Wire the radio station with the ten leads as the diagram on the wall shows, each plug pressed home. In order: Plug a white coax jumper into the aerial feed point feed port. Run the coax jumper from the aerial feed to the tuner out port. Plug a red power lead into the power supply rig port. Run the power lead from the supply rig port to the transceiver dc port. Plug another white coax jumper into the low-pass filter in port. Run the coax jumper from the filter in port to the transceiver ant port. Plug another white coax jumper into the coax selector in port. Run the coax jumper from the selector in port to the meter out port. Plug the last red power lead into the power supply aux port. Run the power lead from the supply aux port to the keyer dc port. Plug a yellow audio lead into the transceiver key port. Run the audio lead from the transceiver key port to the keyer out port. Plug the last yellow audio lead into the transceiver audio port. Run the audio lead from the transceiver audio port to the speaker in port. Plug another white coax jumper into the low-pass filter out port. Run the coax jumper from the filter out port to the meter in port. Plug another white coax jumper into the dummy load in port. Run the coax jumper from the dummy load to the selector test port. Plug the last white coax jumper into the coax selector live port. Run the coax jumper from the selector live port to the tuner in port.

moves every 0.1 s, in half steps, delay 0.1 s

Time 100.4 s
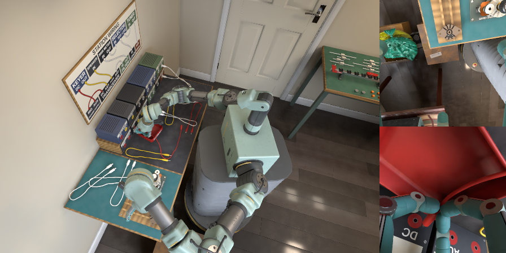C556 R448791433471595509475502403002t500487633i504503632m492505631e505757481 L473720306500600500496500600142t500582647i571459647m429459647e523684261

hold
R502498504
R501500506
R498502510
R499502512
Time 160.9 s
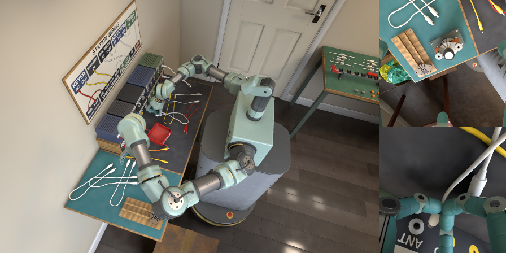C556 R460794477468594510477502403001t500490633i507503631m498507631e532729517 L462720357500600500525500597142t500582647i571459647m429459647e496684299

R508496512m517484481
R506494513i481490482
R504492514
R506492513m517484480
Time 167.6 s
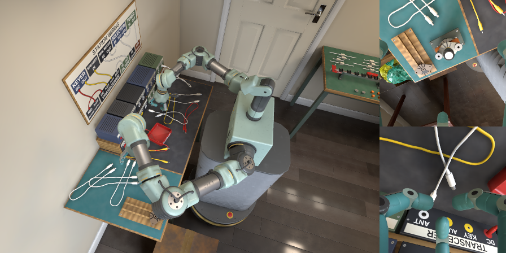C556 R474770471493600502456499410026t500479633i518510633m481510633e531710517 L462720357500600500525500597142t500582647i571459647m429459647e496684299

R523450493492500477500
R514474496
hold
hold
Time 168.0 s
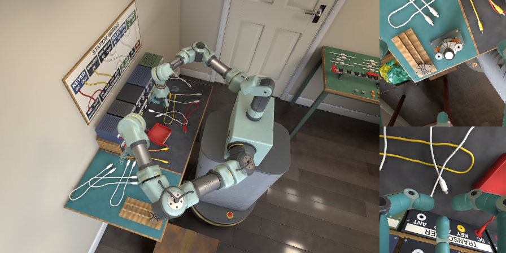C556 R477766470500600500456500410025t500480633i518510633m482510633e531705516 L462720357500600500525500597142t500582647i571459647m429459647e496684299

hold
R497500504501512502500
R488504508502528504500
R476510514503554505500
R465516519502576508500
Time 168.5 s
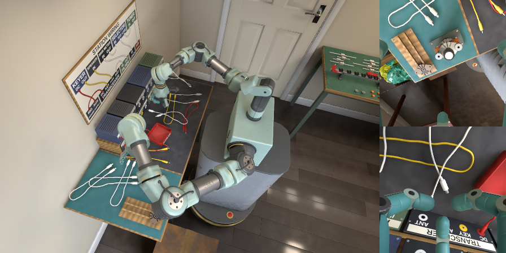C556 R475766471499600500447500415025t500480633i518510633m482510633e530705516 L462720357500600500525500597142t500582647i571459647m429459647e496684299

R458520524501592511500
R455522526500598513500
R455520526498600514500
R456518523495596513500
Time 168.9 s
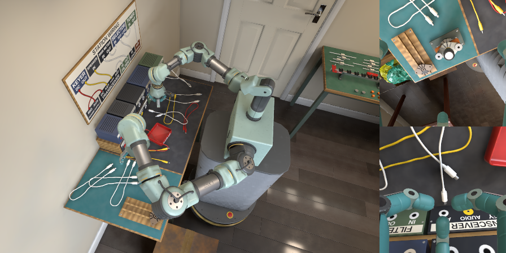C556 R467771476493600503408495460025t500480633i518510633m482510633e529704514 L462720357500600500525500597142t500582647i571459647m429459647e496684299

R466514521496578511500
R476510514497556508500
R488506508498532505500
hold
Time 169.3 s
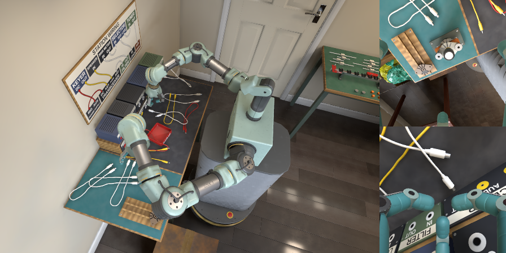C556 R461773478489599504401490498025t500480633i518510633m482510633e527704512 L462720357500600500525500597142t500582647i571459647m429459647e496684299

R501498502
hold
hold
R502508499
R503524501
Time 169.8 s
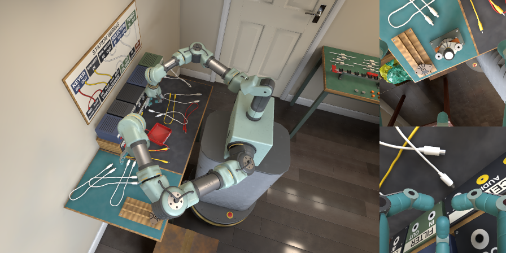C556 R461774479489599504401489500025t500480633i518510633m482510633e527704512 L462720357500600500525500597142t500582647i571459647m429459647e496684299

R503550501498498501500
R503572501
R504582503501498502500
R503580501
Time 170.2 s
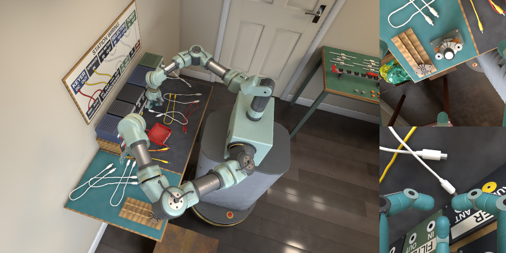C556 R461784479489599503401489499025t500480633i518510633m482510633e527711513 L462720357500600500525500597142t500582647i571459647m429459647e496684299

R503566501
R503552501
R503538501
R503530501
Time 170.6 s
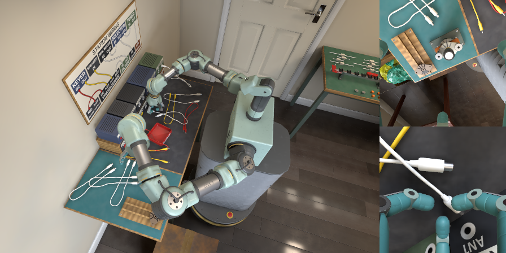C556 R461795479488599504401488498025t500480633i518510633m482510633e526718512 L462720357500600500525500597142t500582647i571459647m429459647e496684299

R504520498
R502514499
hold
R503502501
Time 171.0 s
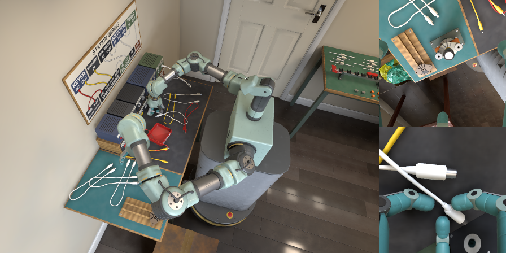C556 R461798479488599504401488498024t500480632i518510633m482510633e526720512 L462720357500600500525500597142t500582647i571459647m429459647e496684299

hold
hold
Rt500504501i496497500m504498500
hold
R503502501i495497500m505497500
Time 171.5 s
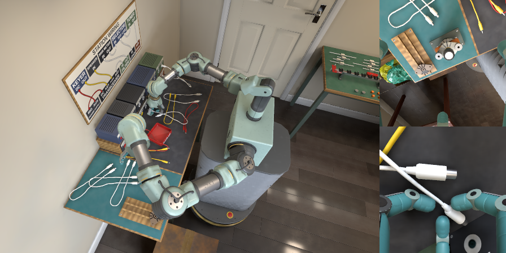C556 R461798479488599504401488498017t500484632i515508633m485509633e526720512 L462720357500600500525500597142t500582647i571459647m429459647e496684299

Rt500503501i495498500m505497500
Rt500503501i499500500m501500500
Rt500503500
Rt500504500
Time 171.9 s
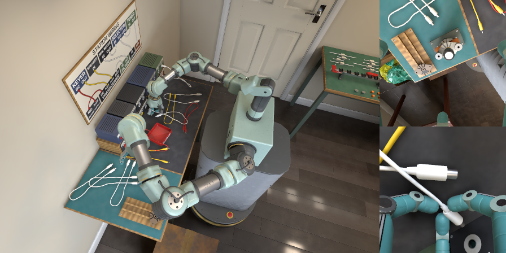C556 R461798479488599504401488498014t500487632i514508633m486508633e526720512 L462720357500600500525500597142t500582647i571459647m429459647e496684299

Rt500504500
Rt500504501
Rt500504501
Rt500504501
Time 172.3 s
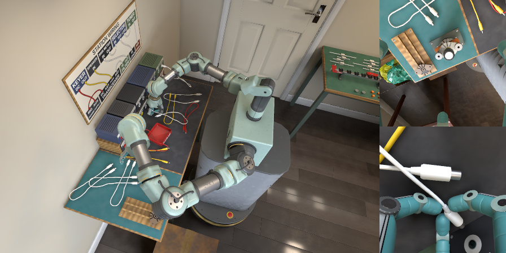C556 R461798479488599504401488498011t500492632i514508633m486508633e526720512 L462720357500600500525500597142t500582647i571459647m429459647e496684299

Rt500504500
Rt500505500
Rt500500499i499499499m501499499
Rt500503497i493496496m507496496
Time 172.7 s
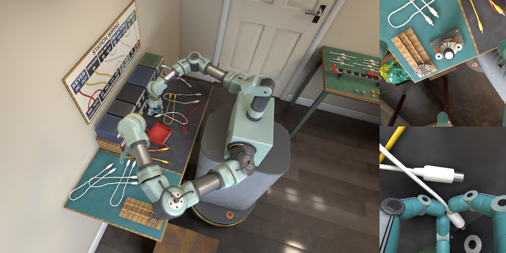C556 R461798479488599504401488498008t500495632i514508633m487508633e526720512 L462720357500600500525500597142t500582647i571459647m429459647e496684299

Rt500507494i488493492m511493492
Rt500509493i486492490m514492490
Rt500507495i489493492m509496494
Rt500505497i492494495m506498497
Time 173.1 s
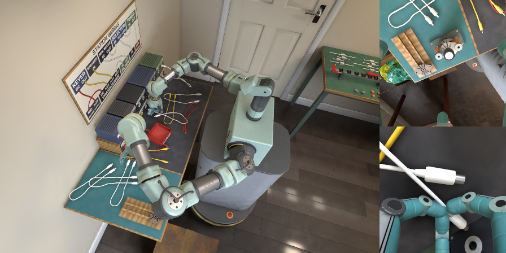C556 R461798479488599504401488498001t500497631i511507631m491504630e526720512 L462720357500600500525500597142t500582647i571459647m429459647e496684299

R502498499
hold
R502500499i491494494m506497496
Rt500506496
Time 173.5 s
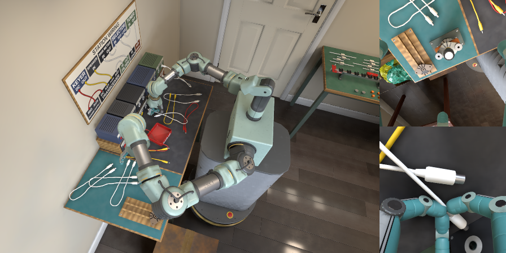C556 R461798479488599504401488498002t500496631i511507632m491504630e526720512 L462720357500600500525500597142t500582647i571459647m429459647e496684299

hold
Rt500507496i490493493m507497495
Rt500508495i489492492m509496494
Rt500508494i487492491m510495493
Rt500508494
hold
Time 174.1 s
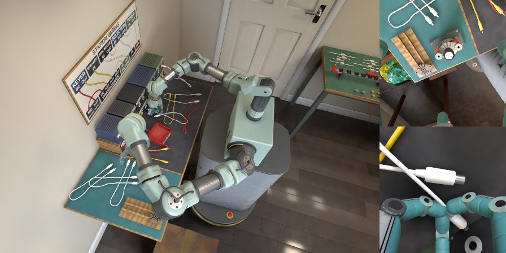C556 R461798479488599504401488498001t500497631i511508632m491504630e526720512 L462720357500600500525500597142t500582647i571459647m429459647e496684299

hold
R503498501
R503492501
R506482499
R514470498t500506496i491494494m506497496
R525458493
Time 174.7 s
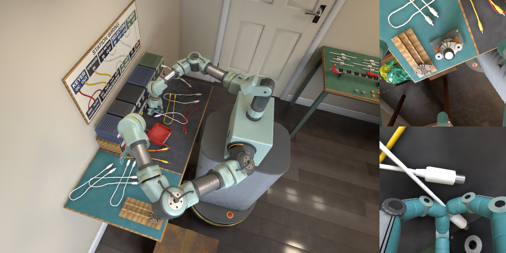C556 R461797479488599504401488498001t500497631i510507632m492504630e526719513 L462720357500600500525500597142t500582647i571459647m429459647e496684299

R537450489
R537456489t500506496
R525470493
Ri491493494
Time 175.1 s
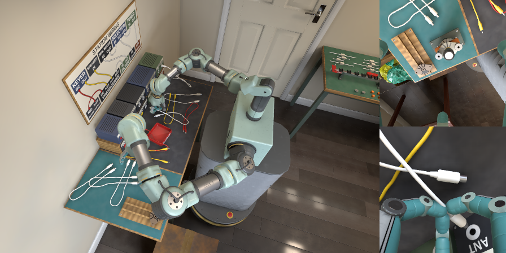C556 R467790477488599504401488498001t500497631i511508632m492504630e529714515 L462720357500600500525500597142t500582647i571459647m429459647e496684299

hold
Rm507497496
hold
R503494501t500508495i489492492m508496494
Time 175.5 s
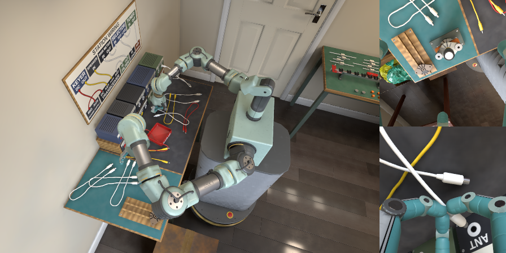C556 R467789477488599504401488498001t500497632i511507632m492504631e529713515 L462720357500600500525500597142t500582647i571459647m429459647e496684299

R503482501498500501500t500511492i485490488m512493490
R504464503i484490487m513493489
R509444509499498503500
R521432521502498504500
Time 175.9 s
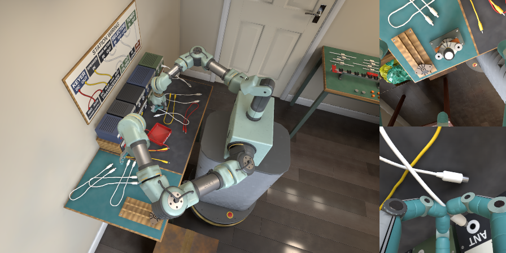C556 R467786477488599503401488498000t500498631i510507632m492505631e530711516 L462720357500600500525500597142t500582647i571459647m429459647e496684299

R544444546503496507500
R564468565505496511500t500511492
R572496581504494514500
R563516581504494514500
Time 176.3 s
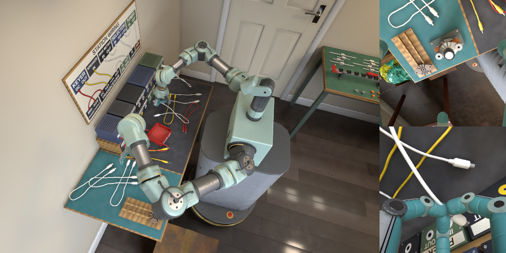C556 R474778485483598505401483496000t500498631i510507632m492505631e542707526 L462720357500600500525500597142t500582647i571459647m429459647e496684299

R529542566505496511500
R494560547
R462570531
R451564523
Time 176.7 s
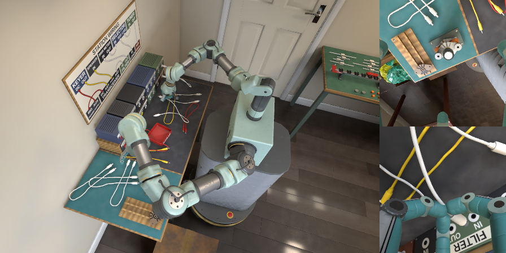C556 R478785496477597507403478493000t500498631i510508632m492505631e548714530 L462720357500600500525500597142t500582647i571459647m429459647e496684299

R457546516
R469524510t500512490i483488485m515491487
R483508506t500511491i485489487m513492489
Rt500511492
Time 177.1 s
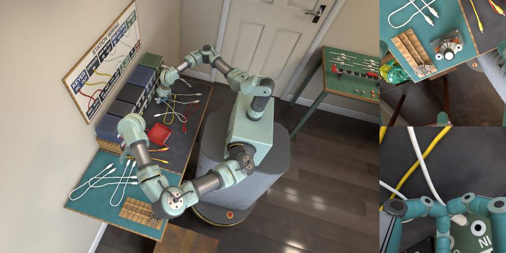C556 R471793499478597507403478493000t500498631i510507632m492505631e544719528 L462720357500600500525500597142t500582647i571459647m429459647e496684299

hold
hold
R502496499
R501494497
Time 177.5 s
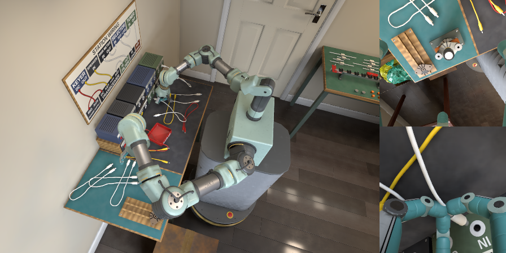C556 R470794499477597507403478493000t500498631i510507632m492505631e544719528 L462720357500600500525500597142t500582647i571459647m429459647e496684299

R498492496
R496490495
R495490494
R494490492
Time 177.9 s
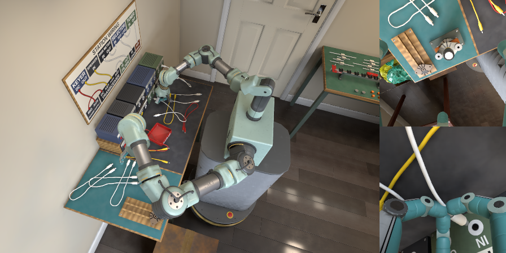C556 R469793498477597507403478493000t500498631i510507632m492505631e543718527 L462720357500600500525500597142t500582647i571459647m429459647e496684299

R494488492
R495488494
R493490494
R494494496
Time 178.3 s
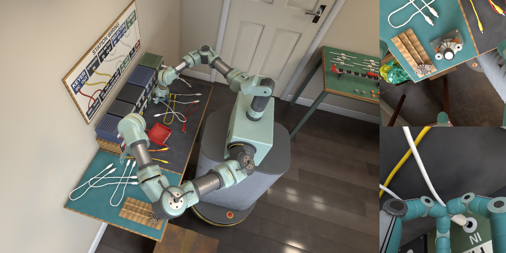C556 R468791497477597507403478493000t500498631i510507632m492505631e542717526 L462720357500600500525500597142t500582647i571459647m429459647e496684299

R493498499
R493500503
R494502505
R494504507
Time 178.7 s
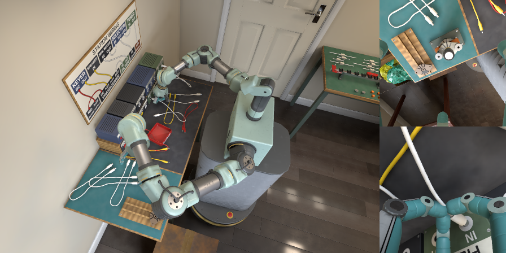C556 R466791498477597507403478493000t500498631i510507632m492505631e541718525 L462720357500600500525500597142t500582647i571459647m429459647e496684299

R494504507
R494502505
R492500502499500503500
R493498499501498506500t500512491i484489486m514491488
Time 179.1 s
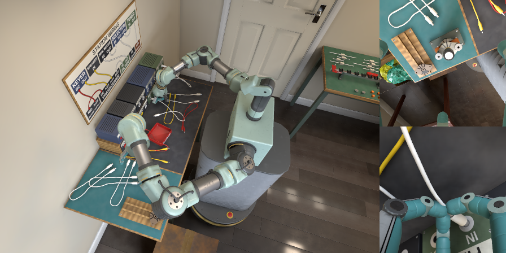C556 R465792498477597507403478493000t500498631i510507632m492505631e540719525 L462720357500600500525500597142t500582647i571459647m429459647e496684299

R492496497503498512500t500513489i482488484m516490486
R495496498509496518500t500515488i480487482m518490484
R496494500511494528500t500515487i479486480m519489482
R498496501513492532500
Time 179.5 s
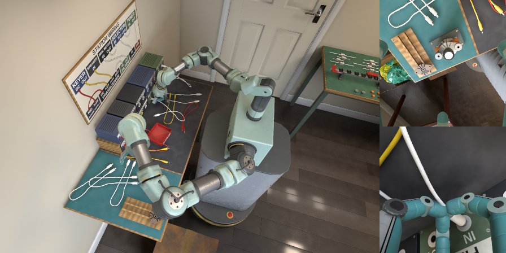C556 R464792498468594510405469490000t500498631i509507632m492504631e542720527 L462720357500600500525500597142t500582647i571459647m429459647e496684299

R496494502514492533500
R494494501510494526500i480487481
R492494502509496518500t500515488
R488492503
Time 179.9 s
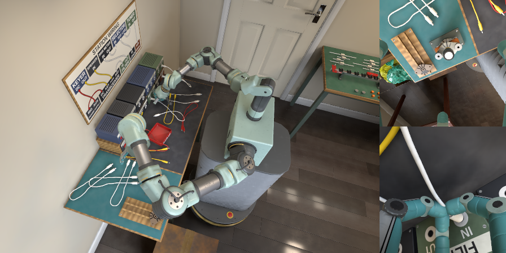C556 R464792498455588514411457485000t500498631i509506632m493503631e547723529 L462720357500600500525500597142t500582647i571459647m429459647e496684299

R488492503503500505500
R488492503
hold
hold
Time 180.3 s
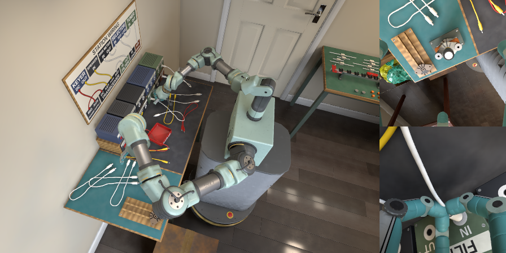C556 R464793499453587515412455484000t500498631i509506632m493503631e547723529 L462720357500600500525500597142t500582647i571459647m429459647e496684299

R488490503t500520482i475485473m523488475
Rt500521481i474484471m524487473
R487488502i473484470m524487472
R486486502502502504500
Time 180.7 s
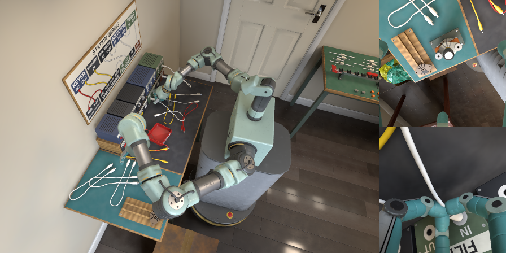C556 R463792499452587515412455484000t500499631i508503630m494503631e547723529 L462720357500600500525500597142t500582647i571459647m429459647e496684299

R484488503t500520482i475487473m523488474
R485492505t500518485i477489479m521489478
R481490507t500516487i480490482m518490482
R477490508t500514489i482492485m516492485
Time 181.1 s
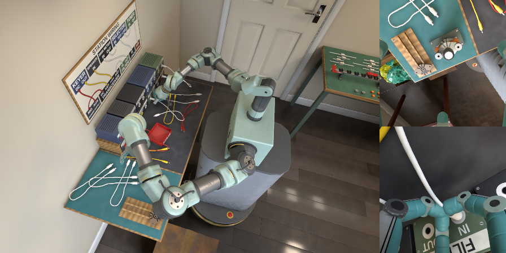C556 R463792499452587515412455484000t500498631i509502631m493502631e546723529 L462720357500600500525500597142t500582647i571459647m429459647e496684299

R476492509t500512491i484494488m513494488
R474492510t500512493i486496491m512495490
R473492508t500513492i485497490m513494489
R471492509t500514491i484497490m514494488
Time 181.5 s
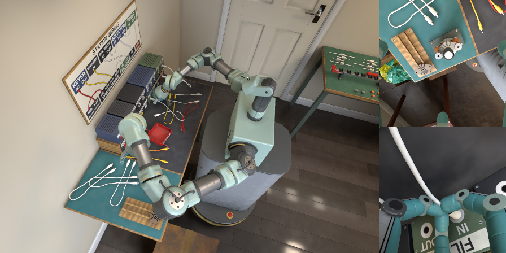C556 R462792499452587515412455484000t500496632i510499630m492503632e546723528 L463720357500600500525500597142t500582647i571459647m429459647e496684300

R500500500500500500500i483498489
Rt500515490i482498489m515493487
Rt500515489i481498488m516493486
Rt500514489i481497487
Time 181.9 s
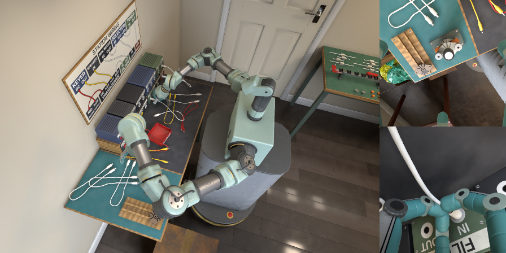C556 R462792499453587515412455484000t500498632i511499631m492504632e546723529 L462721357500600500525500597142t500582647i571459647m429459647e496684300

Rt500515489i480496486m517491485
Rt500515488m517491484
Rt500514488i481493485
R498496496t500506493i488497491m511494490
R503496496t500492498i500503498m499501497
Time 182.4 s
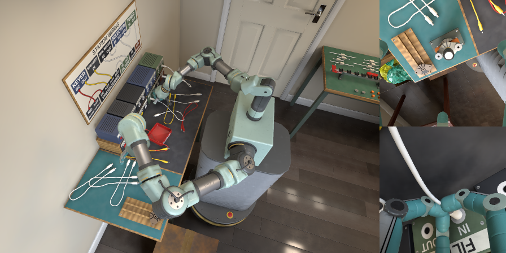C556 R462792499453587515412455484000t500498632i511499631m492504632e546723529 L462720357500600500525500597142t500582647i571459647m429459647e496684299

Rt500483501i507508502m491506501
R506496495t500482502i509509503m491506502
R509488496t500485502i509510503
R512480492500500500500t500495500i508511503
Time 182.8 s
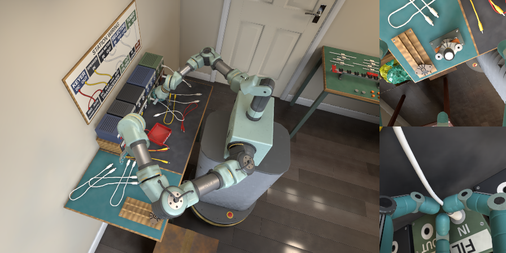C556 R463792499453587515412455484017t500481633i514503630m485509632e547723529 L462720357500600500525500597142t500582647i571459647m429459647e496684299

R521466488499500494500t500501500i508511504
R533448480496498486500t500502500i506511503
R545428470493496477500i505509501
R556432474494490469500i499499499
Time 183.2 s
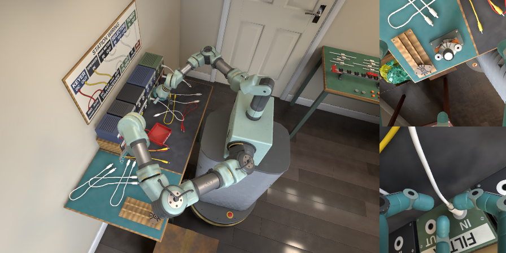C556 R468785497458590514409461484028t500480633i521516634m483510633e548718530 L462720357500600500525500597142t500582647i571459647m429459647e496684299

R544444471502470466500i497495499
R529460467509448467500i496494499
R510474460515428471500
R501482455516416473500
